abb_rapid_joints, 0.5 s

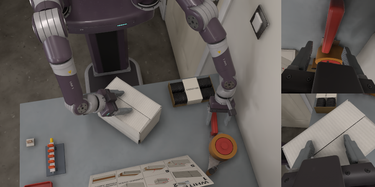R joints -7 58 2 94 -117 -57 33, 458 29 182, -19 73 -66, 97 25 0, 70. L joints 31 53 45 43 -134 -25 -83, 566 412 63, 44 -9 -89, 21 98 0, 70. Torso joints 794. Base. Camera 895 4 1205, -41 9 -91, 18 98 1
T_ROB_R: MoveAbsJ [-7.1,57.6,1.5,93.6,-117.5,-57.2,32.6], vmax, fine, tool0;
T_ROB_R: g_MoveTo 70.5;
T_ROB_L: MoveAbsJ [30.9,53.3,45.4,42.8,-134.1,-25.3,-82.7], vmax, fine, tool0;
T_ROB_L: g_MoveTo 69.6;
Set_torso [794.2];
Set_base [0.0,0.0,0.0];

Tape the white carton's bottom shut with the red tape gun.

T_ROB_R: MoveAbsJ [-7.4,58.2,1.7,93.4,-117.7,-56.6,32.8], vmax, fine, tool0;
T_ROB_L: MoveAbsJ [29.0,65.5,37.7,36.8,-136.4,-25.3,-78.6], vmax, fine, tool0;
